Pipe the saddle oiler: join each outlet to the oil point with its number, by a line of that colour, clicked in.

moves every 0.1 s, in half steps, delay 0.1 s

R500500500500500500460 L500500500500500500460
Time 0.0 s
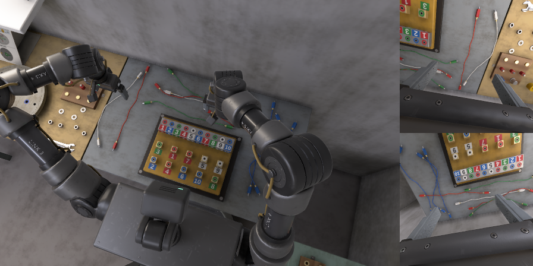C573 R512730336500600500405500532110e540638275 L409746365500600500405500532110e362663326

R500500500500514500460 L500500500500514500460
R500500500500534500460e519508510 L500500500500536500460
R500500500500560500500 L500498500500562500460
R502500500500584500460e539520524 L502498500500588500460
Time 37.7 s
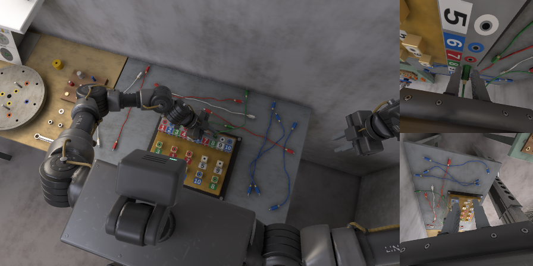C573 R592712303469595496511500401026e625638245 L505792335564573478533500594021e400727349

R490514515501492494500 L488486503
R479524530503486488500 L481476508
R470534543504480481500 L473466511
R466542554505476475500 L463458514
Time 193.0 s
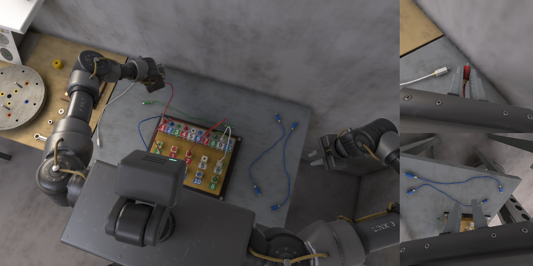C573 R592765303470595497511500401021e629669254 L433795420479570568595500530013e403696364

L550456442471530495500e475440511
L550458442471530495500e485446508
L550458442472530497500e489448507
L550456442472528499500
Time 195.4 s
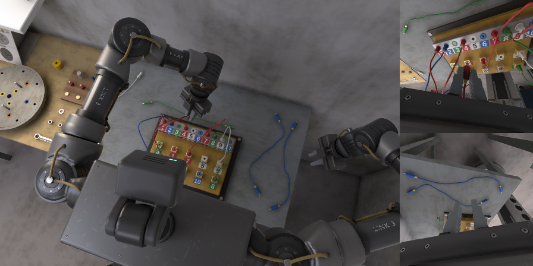C573 R592765303470595497511500401021e629668254 L480761341466590474562500422013e455663358

L464560448488520517500e544548483
L450574451490518515500
L445578458491518513500
L448572463495514511500e507576493
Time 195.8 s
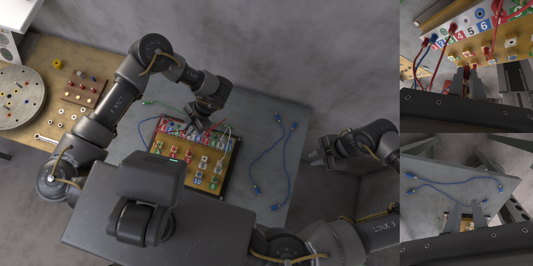C573 R592765303470595497511500401021e629668254 L471776329450582473548500412013e462675355

L455562471497510506500e498562496
L463550478e492548501
L472538485
L481524490500500500500
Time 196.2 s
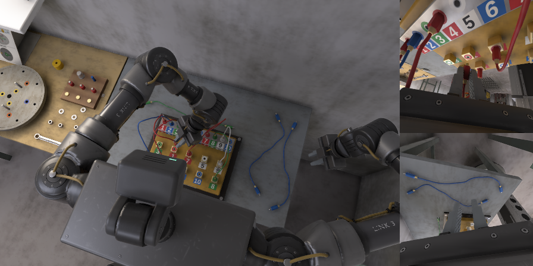C573 R592765303470595497511500401021e629669254 L464787324446580474544500410013e461685355

L487514493
L494508497
hold
hold
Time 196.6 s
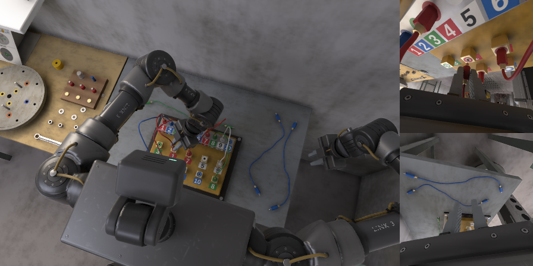C573 R592765303470595497511500401021e629669254 L462789324446580474544500410013e460687355

hold
hold
hold
hold
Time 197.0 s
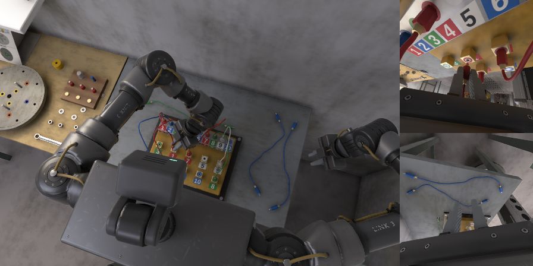C573 R592765303470595497511500401021e629669254 L462789324446580474544500410013e460687355

hold
hold
L500504502
L500508502
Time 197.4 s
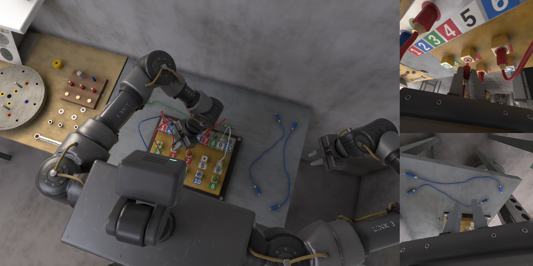C573 R592765303470595497511500401021e629669254 L462789324446580474544500410013e460687355

L500510500
L500512500
L500514500
L500514500
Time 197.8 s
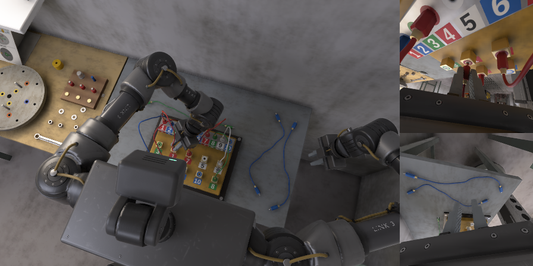C573 R592765303470595497511500401021e629669254 L462791324446580473544500410013e461689354

L498512500
hold
hold
L498510500
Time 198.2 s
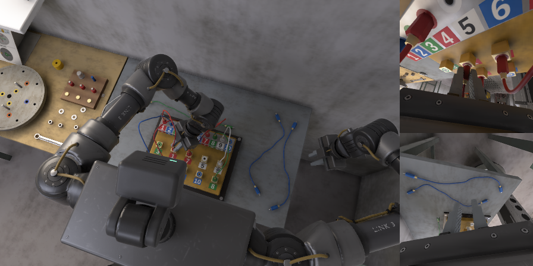C573 R592765303470595497511500401021e629669254 L462792324446580473544500410013e461690354

L498516500
L498520500
L498520500
hold
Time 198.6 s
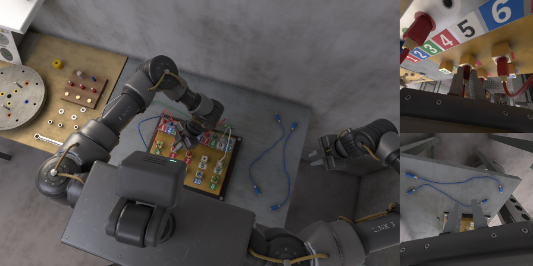C573 R592765303470595497511500401021e629668254 L462793324445579473544500410013e461691353

hold
hold
L498508500
L498498500
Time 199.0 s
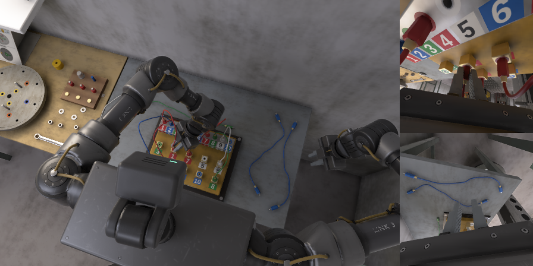C573 R592765303470595497511500401021e629669254 L462793324445579473544500410013e461691353

L498496500
hold
hold
hold
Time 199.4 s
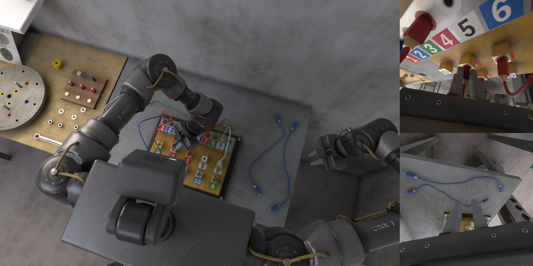C573 R592765303470595497511500401021e629669254 L462793324447580474544500410013e460691354

L500498500500500502510
L498500500500500502508
hold
hold
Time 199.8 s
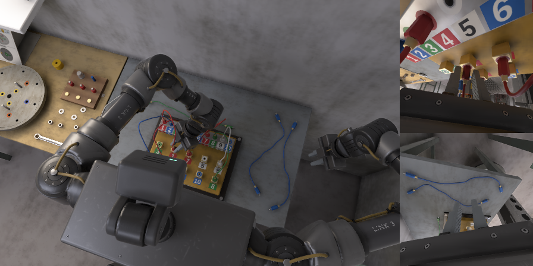C573 R592765303470595497511500401021e629668254 L462793324446580474544500410021e461691354

hold
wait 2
L504494502
L509484505
L517470508
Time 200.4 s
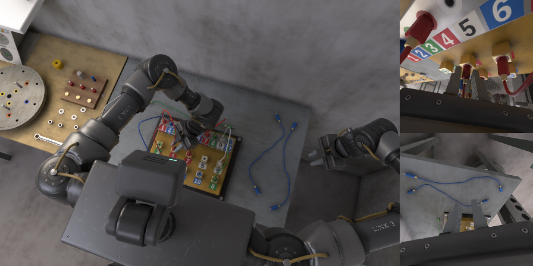C573 R592765303470595497511500401021e629669254 L463792324446580474544500410021e461690354

L525460511
L534452514
L540450520
L551456527
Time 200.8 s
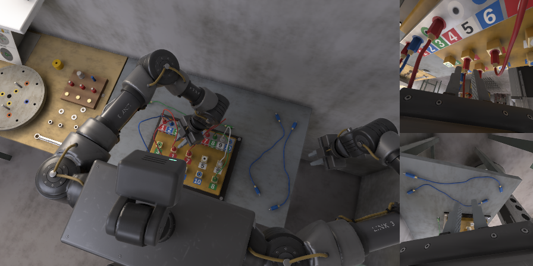C573 R592765303470595497511500401021e629669254 L469783327446580474544500410021e464682353

L560462536502502498500
L558462548503506494500
L547460559507510487500
L530456571510514479500
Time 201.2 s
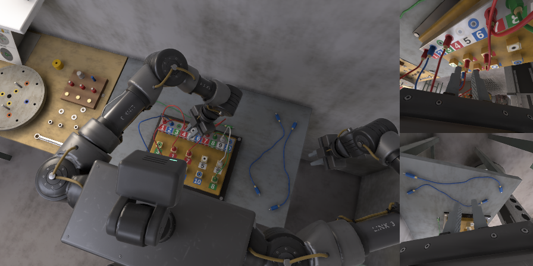C573 R592765303470595497511500401021e629669254 L481774337449583478541501409021e470674350

L516456577511520473500
L512468569511522469500
L514484553510520467500
L518500538508520465500e445468528
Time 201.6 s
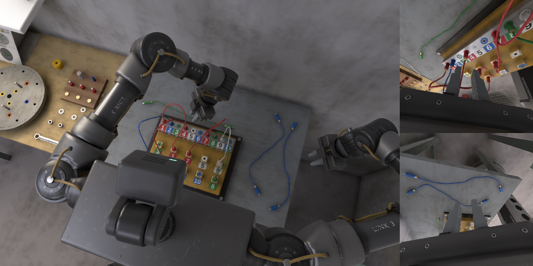C573 R592765303470595497511500401021e629669254 L484768352468594492526501403021e461663355

L523510530508520465500
L525516523506520465500
L522518522506520465500
L521518524504520465500
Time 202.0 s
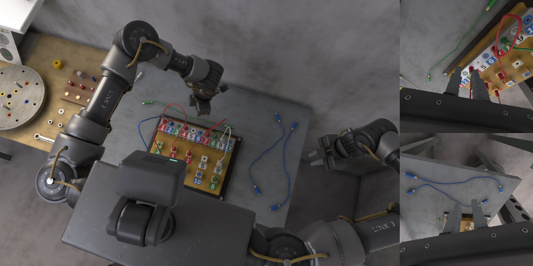C573 R592765303470595497511500401021e629669254 L489771357491600500511501401021e450661360

L521518524502520466500
L522518522500520464500
L524516521500520464500e418540527
L524516520500520464500e418550523
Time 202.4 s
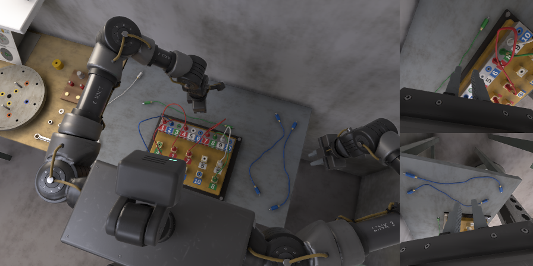C573 R592765303470595497511500401021e629668254 L494774361513599500499500400021e437666365

L522520516498520464500e427548516
L523524508496520464500
L526526499496520466500
L529528491494522466500
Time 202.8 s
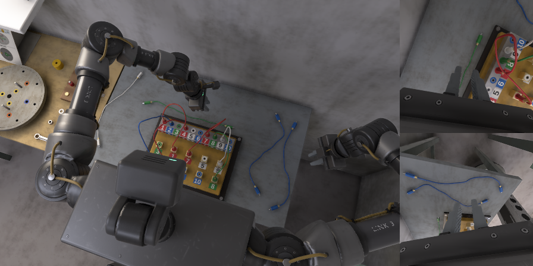C573 R592765303470595497511500401021e629669254 L499779363537593494484500401021e424676368

L531530485492522465500
L529530485492520465500
L528530483490520467500
L529530485488522467500
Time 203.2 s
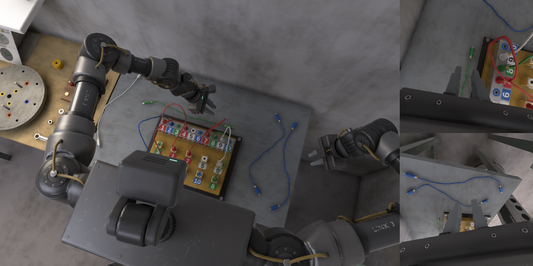C573 R592765303470595497511500401021e629669254 L505785360556581482469500405021e417689367

L529530485488522467500
L527534485487520471500
L525536485487518473500
L519538488490514481500
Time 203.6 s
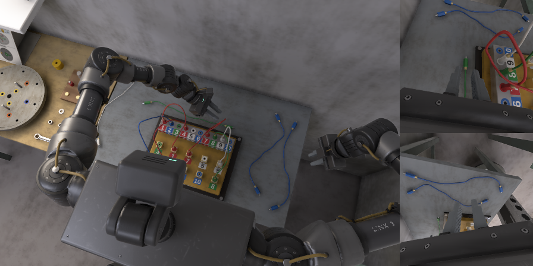C573 R592765303470595497511500401021e629669254 L511792357568565466456500410021e418702363

L511538493495508487500
L508532495
L504524498
L502510498500500500500
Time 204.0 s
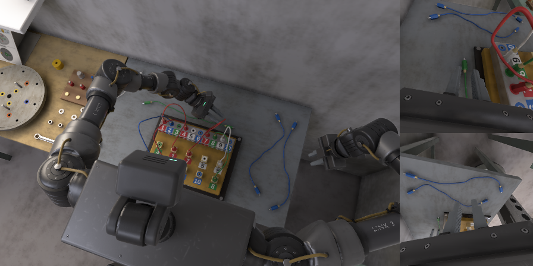C573 R592765303470595497511500401021e629669254 L513799356570560462452500412021e422710360

hold
hold
L508504497500500500505
L517510492500498500500
L529518485
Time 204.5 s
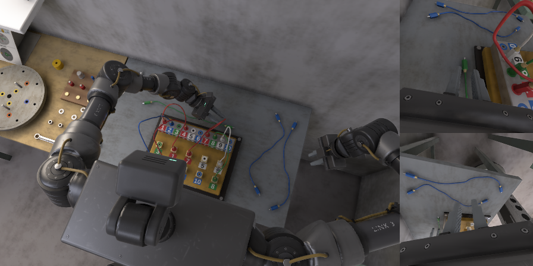C573 R592765303470595497511500401021e629669254 L513800355570560462452500412024e423712359

L534524482500496500500
L536528482
L529528487500496500500
L517526490
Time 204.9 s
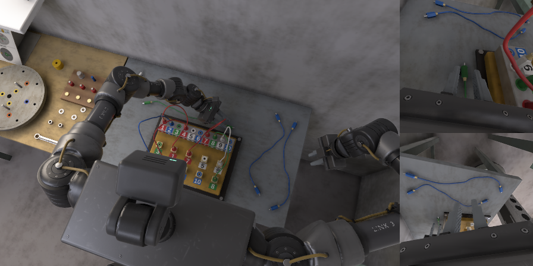C573 R592765303470595497511500401021e629669254 L520804352571560463454500411026e430717356

L508524495
L502520498
L502516498
hold
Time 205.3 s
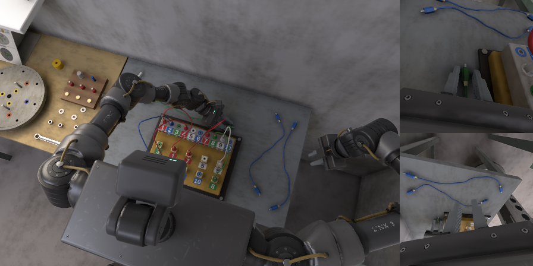C573 R592765303470595497511500401021e629669254 L522809351571560464455500411026e432720353

hold
hold
hold
L500504500500500502474
hold
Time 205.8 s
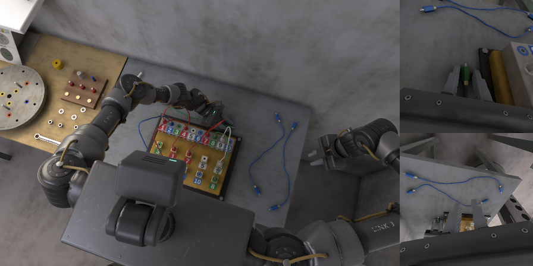C573 R592765303470595497511500401021e629669254 L522809351571560464455500411026e432720353

hold
hold
hold
hold
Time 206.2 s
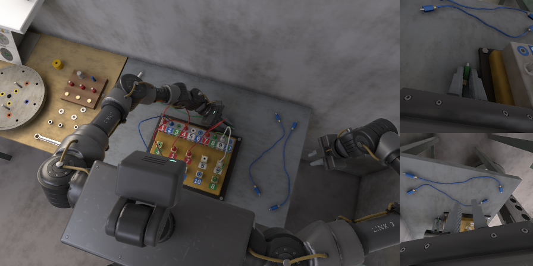C573 R592765303470595497511500401021e629669254 L522809351571560464455500411013e432720353

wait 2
L500496500
L500486500
L496468504502498500500
L489456509502496502500
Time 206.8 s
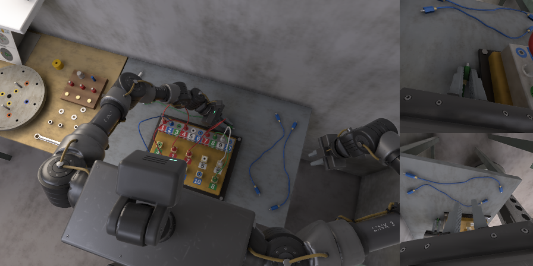C573 R592765303470595497511500401021e629669254 L522805352571561465456501410013e430718355

L472450523503490508500
L456452537505484513500
L439458551508478519500
L430462558509474523500
